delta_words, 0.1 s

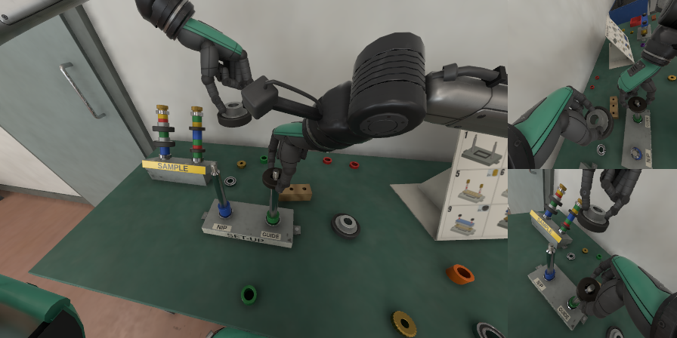R 34 238 244, -21 98 -4, -17 0 99, 33, tips 16 12 124, 16 75 126, 7 45 63, -10 43 56, -22 42 51. L -45 129 335, 9 98 -18, -89 0 -45, 19, tips 16 -22 124, 16 -69 125, 7 -45 63, -10 -43 56, -22 -42 51. Base. Head 13 33. Camera 444, -3 67 74, 100 4 0

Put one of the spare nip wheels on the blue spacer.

R right 1 down 10 tipnear 1 tipleft 6 close 15t501518498i501483497m500500500r500499500l500500500 L up 1 close 15t501483496i502516496m500500500r500500500l500500500 B500500500
